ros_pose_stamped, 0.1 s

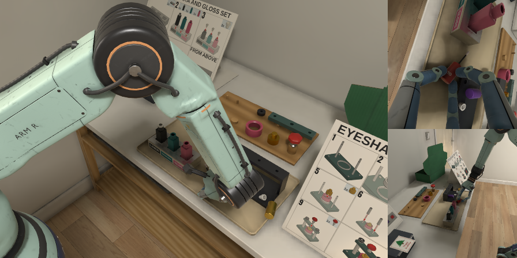R 471 -115 34, 30 57 -77, 95 -8 32, 22, tips 0 -20 147, 13 8 145, -18 11 147. Base. Camera 50 -519 766, 48 55 -68, 76 -65 0
pose: {position: {x: 0.4706, y: -0.1152, z: 0.0341}, orientation: {x: -0.657, y: -0.671, z: -0.329, w: 0.096}}
gripper: {position: 0.0219}
thumb: {thumb_x: 0.0000, thumb_y: -0.0202, thumb_z: 0.1469}
index: {index_x: 0.0132, index_y: 0.0079, index_z: 0.1449}
middle: {middle_x: -0.0179, middle_y: 0.0114, middle_z: 0.1468}
base: {forward: 0.0000, left: 0.0000, turn_left: 0.000}

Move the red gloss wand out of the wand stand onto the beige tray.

gripper: {position: 0.0315}
thumb: {thumb_x: 0.0000, thumb_y: -0.0257, thumb_z: 0.1469}
index: {index_x: 0.0188, index_y: 0.0110, index_z: 0.1454}
middle: {middle_x: -0.0231, middle_y: 0.0139, middle_z: 0.1468}
base: {forward: -0.0001, left: 0.0000, turn_left: 0.000}
